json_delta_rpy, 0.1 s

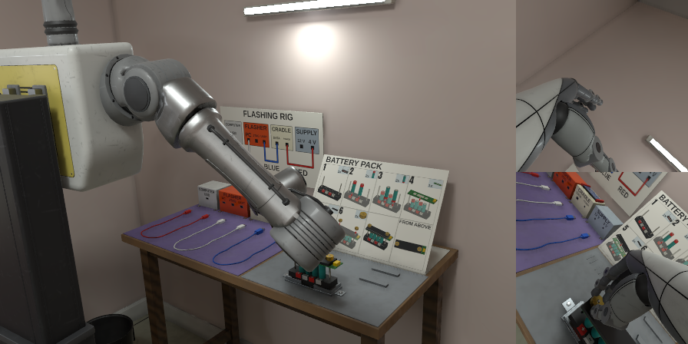R 481 -278 103, 0 0 -100, 96 30 -1, 10, tips 16 37 134, 28 64 136, 6 62 135, -11 46 60. L 515 351 608, 81 -56 17, -47 -80 -36, 104, tips 9 10 133, 25 -112 135, 7 -113 135, -11 -113 131. Base. Camera -580 -920 662, 79 56 -27, 56 -82 -6

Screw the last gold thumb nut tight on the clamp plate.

{"right": {"grip": 0.00, "middle": {"middle_x": 0.2, "middle_y": 1.1, "middle_z": 0.7}}, "left": {"position": {"x": 0.0, "y": -0.4, "z": 0.1}}}
